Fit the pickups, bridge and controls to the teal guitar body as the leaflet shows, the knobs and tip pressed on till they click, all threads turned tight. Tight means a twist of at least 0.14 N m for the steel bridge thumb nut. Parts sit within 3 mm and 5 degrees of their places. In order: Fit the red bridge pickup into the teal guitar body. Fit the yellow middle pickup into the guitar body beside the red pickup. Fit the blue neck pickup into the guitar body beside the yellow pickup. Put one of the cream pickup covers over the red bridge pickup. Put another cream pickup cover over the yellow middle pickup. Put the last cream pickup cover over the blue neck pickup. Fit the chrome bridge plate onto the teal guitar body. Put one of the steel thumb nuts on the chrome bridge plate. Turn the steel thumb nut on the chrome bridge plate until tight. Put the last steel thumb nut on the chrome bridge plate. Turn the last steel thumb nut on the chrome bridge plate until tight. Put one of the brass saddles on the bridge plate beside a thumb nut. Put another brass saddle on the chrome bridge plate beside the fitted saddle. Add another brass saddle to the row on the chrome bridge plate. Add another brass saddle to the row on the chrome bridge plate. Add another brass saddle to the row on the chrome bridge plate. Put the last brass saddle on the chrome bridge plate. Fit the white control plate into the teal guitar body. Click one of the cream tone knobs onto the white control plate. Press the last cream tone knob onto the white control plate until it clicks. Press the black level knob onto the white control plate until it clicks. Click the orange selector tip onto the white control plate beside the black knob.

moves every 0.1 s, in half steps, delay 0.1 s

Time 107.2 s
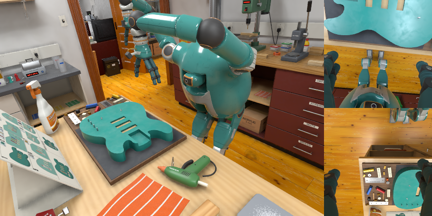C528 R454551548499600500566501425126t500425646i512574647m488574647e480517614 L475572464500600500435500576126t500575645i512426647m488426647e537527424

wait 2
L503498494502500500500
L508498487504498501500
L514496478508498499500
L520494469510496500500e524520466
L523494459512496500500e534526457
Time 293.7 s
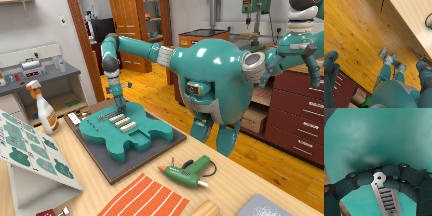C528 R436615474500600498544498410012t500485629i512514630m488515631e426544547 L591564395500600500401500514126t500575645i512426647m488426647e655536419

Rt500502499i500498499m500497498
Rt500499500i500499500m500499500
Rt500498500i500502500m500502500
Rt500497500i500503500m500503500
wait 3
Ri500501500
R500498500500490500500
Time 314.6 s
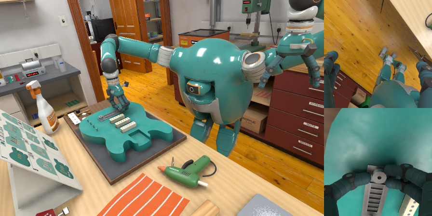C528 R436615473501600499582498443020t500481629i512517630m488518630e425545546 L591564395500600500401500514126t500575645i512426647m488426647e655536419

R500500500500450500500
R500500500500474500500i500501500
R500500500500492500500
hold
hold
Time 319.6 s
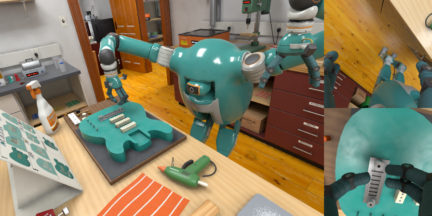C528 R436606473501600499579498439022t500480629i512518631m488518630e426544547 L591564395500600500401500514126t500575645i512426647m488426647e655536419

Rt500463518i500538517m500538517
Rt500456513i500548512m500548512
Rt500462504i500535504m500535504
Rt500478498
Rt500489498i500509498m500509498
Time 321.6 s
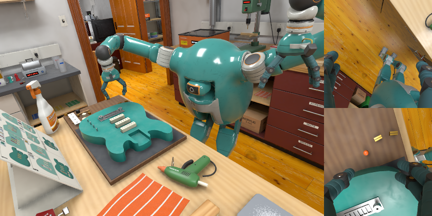C528 R428604500502599515592492539067t500452646i512538647m488535647e431547565 L591564395500600500401500514126t500575645i512426647m488426647e655536419

R488512545510438500500t500509500i500488500m500488500
R489520543508438501500t500511500i500488500m500489500
R490528537508440503500t500512500i500490500m500495500
R493534529508452503500t500512500i500495500m500496500e512512524
R496538522506464501500t500512500i500497500
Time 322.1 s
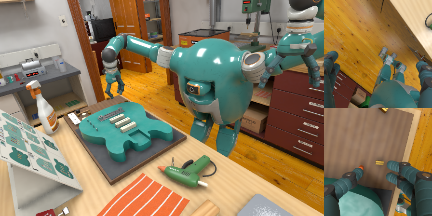C528 R425610512489597520557489581037t500468646i512522647m488521647e435549573 L591564396500600500401500514126t500575645i512426647m488426647e655536419

R496534510502480500500t500503499i500497499m500496499
R499526506t500511496i500489497m500490497
R500514502t500502500i500499500m500499500
Rt500511497i500495498m500494498
Rt500499502i500505502m500505502
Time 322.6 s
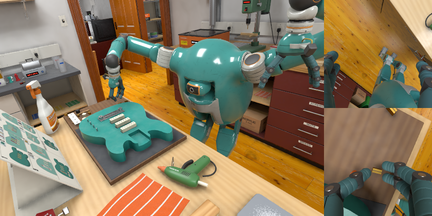C528 R424616514486597520546488588019t500479644i512515645m488515646e437550575 L591564395500600500401500514126t500575645i512426647m488426647e655536419

Rt500499501m500504501
hold
R500508500
R502516500
R502526500500500502500
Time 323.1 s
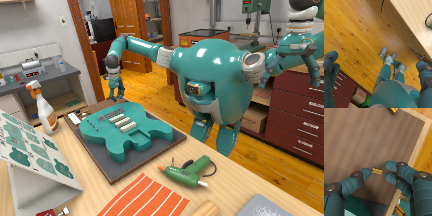C528 R424617514486597520547488588023t500480645i512519647m488519647e437550575 L591564395500600500401500514126t500575645i512426647m488426647e655536419

R502532500
R502526500
R500516500
hold
hold
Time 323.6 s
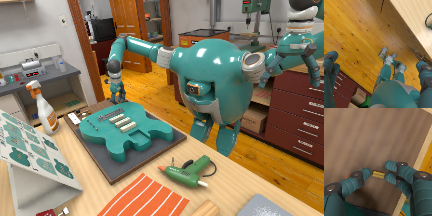C528 R425623514486597520547489588022t500480645i512519647m488519647e436550574 L591564395500600500401500514126t500575645i512426647m488426647e655536419

Rt500503501i500495500m500496500
Rt500504501m500495500
Ri500494500m500495500
Rt500505500i500494500m500495500
Rt500501500i500494500m500499500
Ri500494500
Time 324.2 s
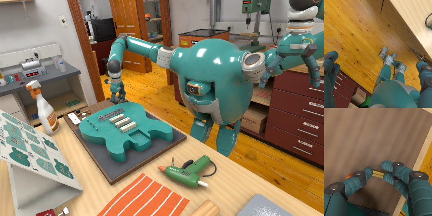C528 R425623513485597520547489588014t500483646i512512647m488515647e436550574 L591564395500600500401500514126t500575645i512426647m488426647e655536419

Ri500494499m500500499
R500504502t500502499i500497499m500498499
Rt500505499i500498499m500495499
Rt500508497i500497498m500492498
Rt500510497i500496498m500491497
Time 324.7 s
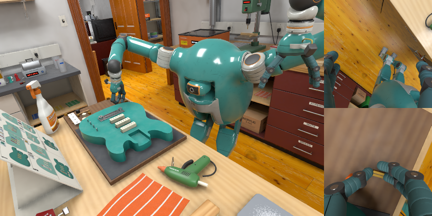C528 R425623513485597520547489588010t500484646i512506646m488516647e436550574 L591564395500600500401500514126t500575645i512426647m488426647e655536419

hold
Rt500508497m500491497
Rm500490496
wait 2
R500496502
R500490502
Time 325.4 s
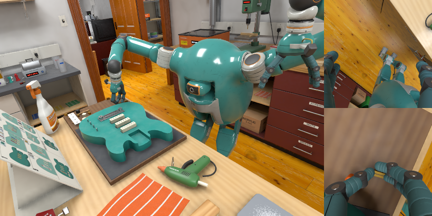C528 R425623514486597520547489588007t500486645i512503644m488516647e436550574 L591564395500600500401500514126t500575645i512426647m488426647e655536419

R500474500t500505498m500490497
R501456496500504500500t500502499i500502501m500492498
R499438484500518500500i500503501m500493498
R496426467500534500500
R495438448500552500500
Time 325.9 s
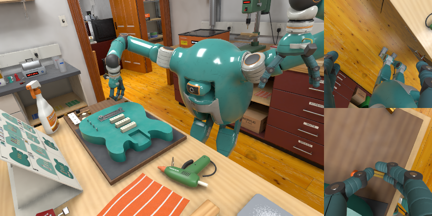C528 R425614512487597521552489585008t500485645i512504645m488516647e436550574 L591564396500600499401500514126t500575645i512426647m488426647e655536419

R493456436500566500500t500505499i500499500
R492474428502572500500m500492497e467480419
R493488424502572500500t500506498i500498499
R493496422500572502500t500507497i500498499m500491497
R493502422500574500500t500508497i500498499m500490497
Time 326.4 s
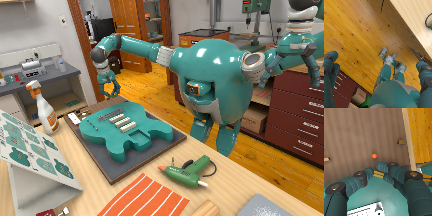C528 R423603495502597525591488540008t500485646i512504645m488515647e428545554 L591564395500600499401500514126t500575645i512426647m488426647e655536419

R491502421500574500500
R491502423500572502500
R492504430498566502500m500489496
R495506434498560502500
R496510440500546502500e499496457
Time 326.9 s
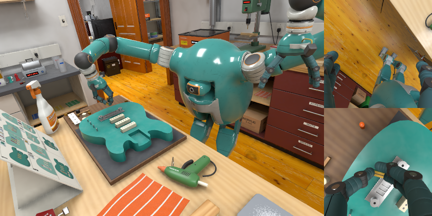C528 R421603474518597518596488474007t500486645i512503644m488516647e424544536 L591564395500600500401500514126t500575645i512426647m488426647e655536419

R495512446500530502500e500498455
R496514463498516500500t500505498m500490496e499502469
R497518481t500502499i500502501m500492497
R499510492t500501499i500503501m500493497
Rm500493498
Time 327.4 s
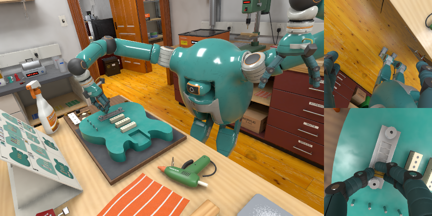C528 R420606462522597513586487450007t500485645i512503644m488516647e424545526 L591564395500600500401500514126t500575645i512426647m488426647e655536419

Rt500503499m500494498
Rt500504499
hold
R500504500500500502500
R500508500
R500508500
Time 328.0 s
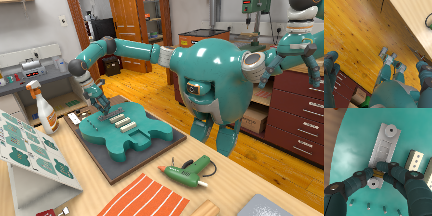C528 R420607461521597513586488450010t500484646i512506645m488515647e424545526 L591564395500600500401500514126t500575645i512426647m488426647e655536419

R500508500
R500510500
R500510500
R500508500
R500506500
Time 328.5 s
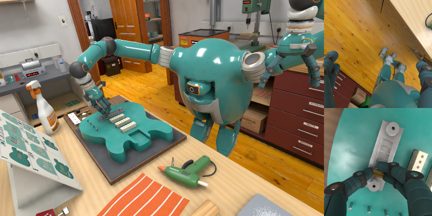C528 R420610461521597513586488450010t500484646i512506645m488515647e423546526 L591564395500600500401500514126t500575645i512426647m488426647e655536419

R500504500
hold
hold
Rt500503499m500496499
Rt500501500m500499500
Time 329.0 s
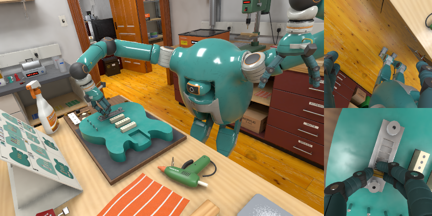C528 R420610461521597513586488450010t500484646i512506645m488515647e423546526 L591564395500600500401500514126t500575645i512426647m488426647e655536419

Rt500499500i500501500m500501500
Rt500498500i500503500m500502500
Rt500496500i500504500m500503500
Rt500495500i500505500m500504500
Ri500511501m500504500
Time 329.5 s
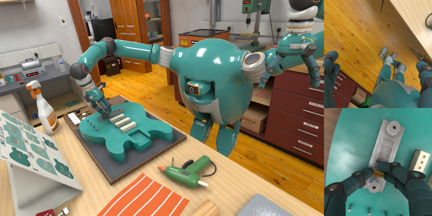C528 R420611461521597513586488450015t500481646i512508645m488518647e423546526 L591564395500600500401500514126t500575645i512426647m488426647e655536419

Rt500498499i500511501m500502499
hold
hold
R500498500
R500488500
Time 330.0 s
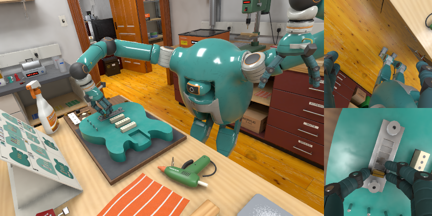C528 R420610461521597513586488450025t500478645i512520646m488520646e423546526 L591564395500600500401500514126t500575645i512426647m488426647e655536419

R497474504
R478466521502500500500
R454468543502498500500
R432478565500494500500
R419490579500492500500
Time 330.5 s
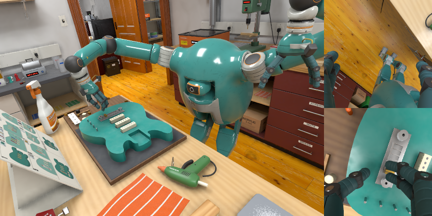C528 R413603468521597513587488452025t500478645i512520646m488520646e424545529 L591564395500600500401500514126t500575645i512426647m488426647e655536419

R414498585502490500500
R417504581502490500500
R424518574502490500500e502504523
R436534564502490500500
R456544543
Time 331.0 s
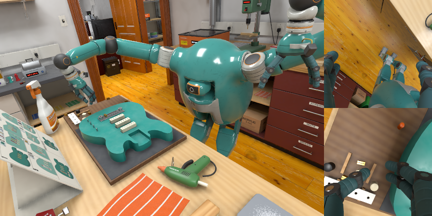C528 R391606489520597516591488460025t500478645i512520646m488520646e424547539 L591564395500600500401500514126t500575645i512426647m488426647e655536419

R475548526500496502500
R488540512
R495526503
R500512500
R500504498
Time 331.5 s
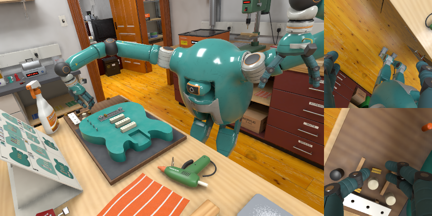C528 R386615494518597516592489462025t500478645i512520646m488520646e423550541 L591564395500600500401500514126t500575645i512426647m488426647e655536419

hold
hold
R500508500
R500516500
R500526500500502498500
R500532498
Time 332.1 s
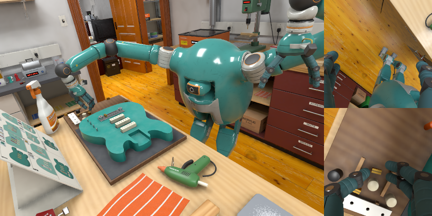C528 R386617494518597516592489462025t500478645i512520646m488520646e423551540 L591564395500600500401500514126t500575645i512426647m488426647e655536419

R500526498
R500516500
R500508500
hold
Rt500502501i500497500m500496500
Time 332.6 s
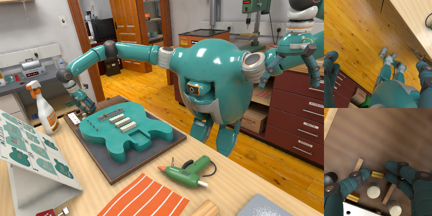C528 R386623494519597516591488461025t500478645i512520646m488520646e422553539 L591564395500600500401500514126t500575645i512426647m488426647e655536419

Rt500503501i500496500
Rm500496500
Rt500505500i500496500m500496500
Rt500505500i500496500m500496500
Rt500505500i500496500m500496500
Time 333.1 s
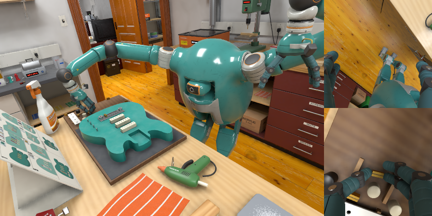C528 R386623494519597516591489461017t500482645i512515646m488516646e422553539 L591564395500600500401500514126t500575645i512426647m488426647e655536419

Rt500499500i500496500m500501500
Rt500499500i500496501
Ri500496501
Ri500495500
Ri500494500
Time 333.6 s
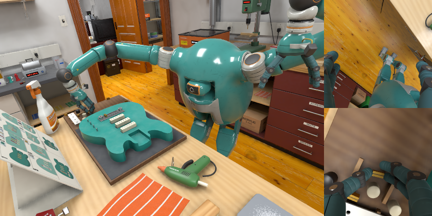C528 R386623494519597516591489461014t500482645i512510647m488517647e422553539 L591564395500600500401500514126t500575645i512426647m488426647e655536419

Rt500503499i500498499m500498499
Rt500506498i500497498m500495499
Rt500509497i500495497m500492498
Rt500508497
Rt500504499i500499500m500494499
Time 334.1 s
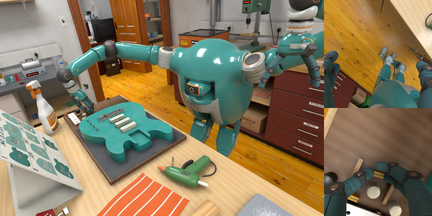C528 R386623494519597516591488461008t500485645i512504645m488516647e422553539 L591564395500600500401500514126t500575645i512426647m488426647e655536419

Rt500501500i500502501m500495499
hold
hold
R500496500t500503499m500495498
R500490500t500502499
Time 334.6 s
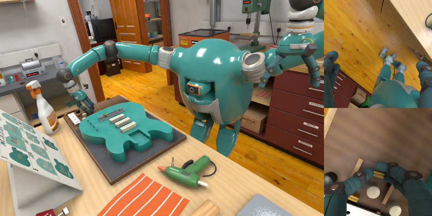C528 R386623494519597516591488461009t500484645i512504645m488516647e422553539 L591564395500600500401500514126t500575645i512426647m488426647e655536419

R500474500m500496498
R502458498
R512436488500504500500
R526424476500506500500
R551434454500508500500
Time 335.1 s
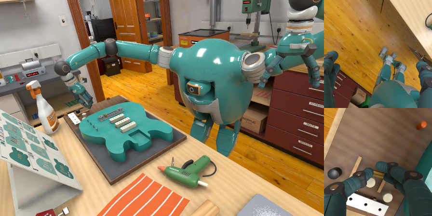C528 R388611492519597515591488459009t500484645i512505645m488516646e423550540 L591564396500600500401500514126t500575645i512426647m488426647e655536419

R572452435500510500500
R586474426500510500500e504480478
R588492424498510498500e503482472
R581502429498510498500
R574506436498510498500t500504499m500495499
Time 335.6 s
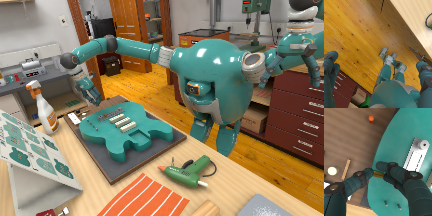C528 R409603474521597513587488452009t500484645i512505645m488516646e424545536 L591564395500600500401500514126t500575645i512426647m488426647e655536419

R560510447t500503499m500496499
R546514459500504500500
R529516475
R514516488
R507510497m500495498
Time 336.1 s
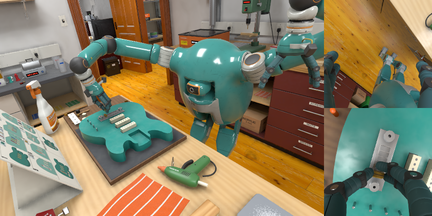C528 R422606463522597512584488448009t500484645i512505645m488516647e424544528 L591564395500600500401500514126t500575645i512426647m488426647e655536419

R502502500498500500500
hold
hold
hold
R500504500
R500510500500498498500
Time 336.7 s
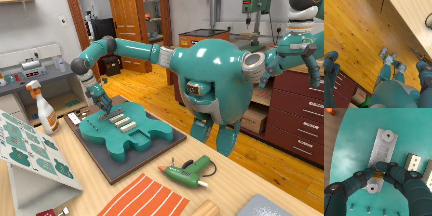C528 R422606463522597512584487448009t500484645i512505645m488516646e424545528 L591564395500600500401500514126t500575645i512426647m488426647e655536419

R500512500
R500510500
R500510500
R500510500
R500508500
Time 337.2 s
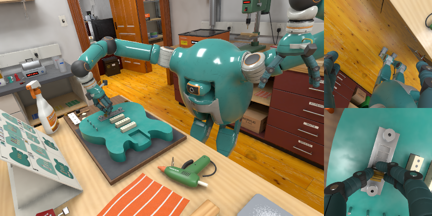C528 R423609463523597512585487448009t500484645i512505645m488516646e423546528 L591564395500600500401500514126t500575645i512426647m488426647e655536419

R500506500
R500504500
hold
hold
Rt500502500m500497499
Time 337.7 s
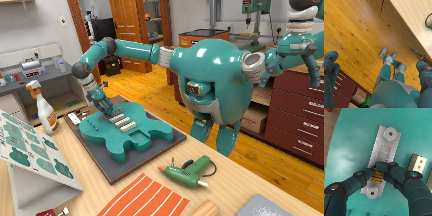C528 R423611463523597512585487448009t500484645i512505645m488516646e423546528 L591564395500600500401500514126t500575645i512426647m488426647e655536419

Rt500501500m500499500
Rt500499500i500501500m500501500
Rt500498500i500503500m500502500
Rt500497500i500504500m500503500
Rt500496500i500505500m500504500
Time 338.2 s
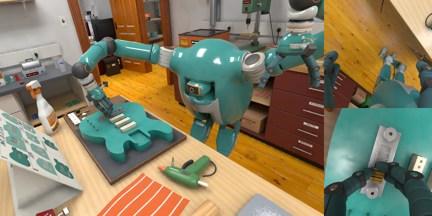C528 R423611463523597512585487448012t500482645i512506645m488517647e423546528 L591564395500600500401500514126t500575645i512426647m488426647e655536419

Rt500496500i500512501m500504500
Rt500498500i500512501m500501500
hold
hold
R500498500
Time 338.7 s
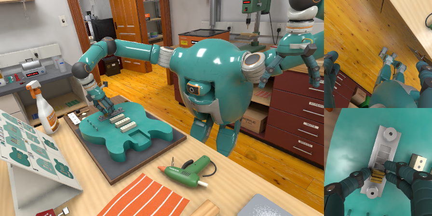C528 R423611463523597512585487448024t500479646i512519646m488520647e423546528 L591564395500600500401500514126t500575645i512426647m488426647e655536419

R500488500
R499478504i500501500
R494470523500498500500
R486468548500494500500t500498500i500502500m500502500
R479474576500480500500
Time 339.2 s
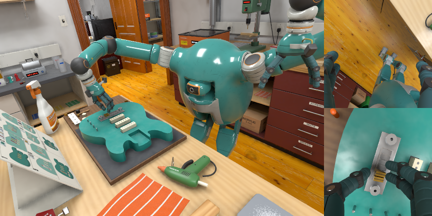C528 R421605466522597512585487450025t500479646i512520646m488520647e423545530 L591564395500600500401500514126t500575645i512426647m488426647e655536419

R474486593500464500500
R470494602500454500500
R469498606502450500500
R471500607502448500500
R472500605502446500500
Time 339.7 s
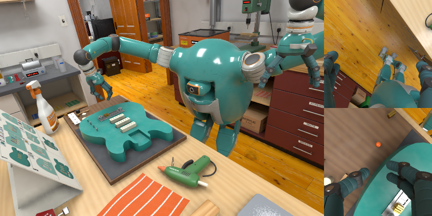C528 R414603493515597519598488485028t500477646i512522646m488522647e426546550 L591564395500600500401500514126t500575645i512426647m488426647e655536419

R471500607502446500500
R471500607502448500500
R472504605500448500500
R472510601500448500500e542518572
R477524587502456500500
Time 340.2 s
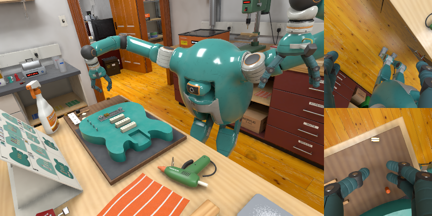C528 R405604522503597523593489534028t500477646i512522646m488522647e435549573 L591564395500600500401500514126t500575645i512426647m488426647e655536419

R482538568502466500500
R488546545502478498500
R492544523500488500500
R496536511500494500500
R499524504
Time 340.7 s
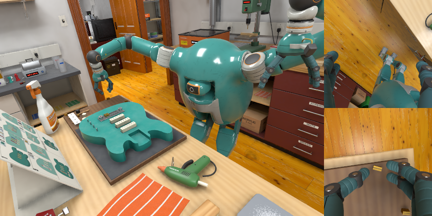C528 R401614536497597524583489555028t500477646i512522646m488522647e443552583 L591564395500600500401500514126t500575645i512426647m488426647e655536419

R500512500
hold
hold
R502506500
R502516502
R502524502500502500500
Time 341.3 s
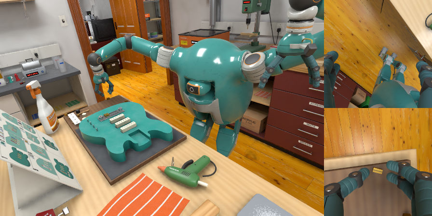C528 R401617536497597524582489556028t500477646i512522646m488522647e443552584 L591564395500600500401500514126t500575645i512426647m488426647e655536419

R502530500
R500524500
R500516500
Re500508502
hold
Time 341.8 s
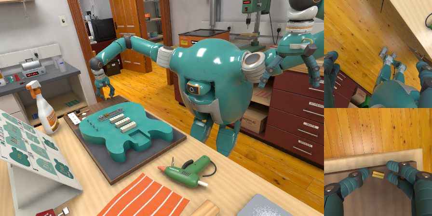C528 R402623536497597524583489555028t500477645i512522646m488522647e442552583 L591564395500600500401500514126t500575645i512426647m488426647e655536419

R500504500500500500500
Rt500504500i500496500m500496500
Ri500495500m500495500
Rt500504500m500495500
Rt500504500i500495500m500495500
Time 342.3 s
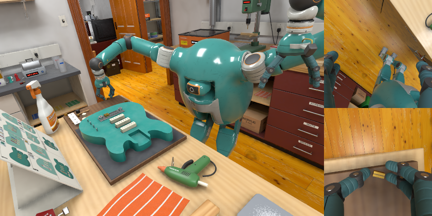C528 R402623536497597524583489555023t500479645i512519646m488520647e442553583 L591564395500600500401500514126t500575645i512426647m488426647e655536419

R502502502t500504500i500495500m500495500
Rt500504500i500495500m500495500
Rt500499500i500495500m500499499
Ri500495500m500500499
Ri500495500
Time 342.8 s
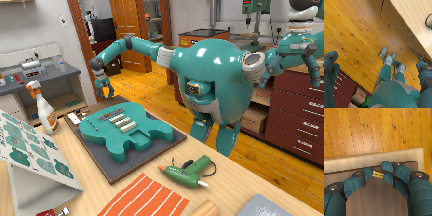C528 R402623536497597524583489555014t500483645i512513647m488515647e443553583 L591564395500600500401500514126t500575645i512426647m488426647e655536419

Ri500495500
Ri500495500
Ri500499500
Rt500503499i500498499m500497499
Rt500506498i500497498m500494498
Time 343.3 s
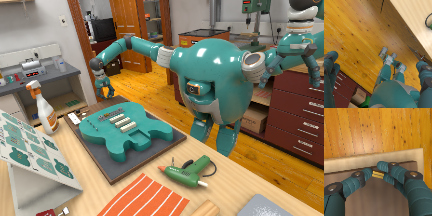C528 R402624536497597524583489555012t500482645i512506647m488516646e443553583 L591564395500600500401500514126t500575645i512426647m488426647e655536419

Rt500508498i500496498m500493498
Ri500496498
Rt500503500i500499500m500495499
Rt500500501i500502501m500496499
hold
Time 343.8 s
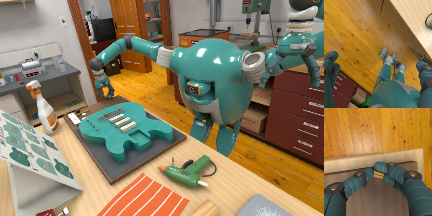C528 R402624536497597524583489555008t500485644i512502644m488516647e443553583 L591564395500600500401500514126t500575645i512426647m488426647e655536419

Rt500501499m500494498
R500496500t500502499i500500499
R500490500m500495498
R500474498i500499500m500496499
R501458496500502500500i500500501
